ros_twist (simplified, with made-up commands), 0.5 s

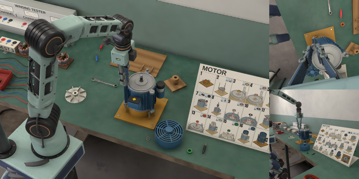R 400 -113 206, 0 0 -100, 99 14 0, 16. Camera -557 -752 1358, 58 36 -73, 51 -86 -2

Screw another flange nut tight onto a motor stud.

twist: {linear: {x: 0.001, y: 0.000, z: 0.001}, angular: {x: 0.00, y: 0.00, z: 0.07}}
gripper: {position: 0.000}
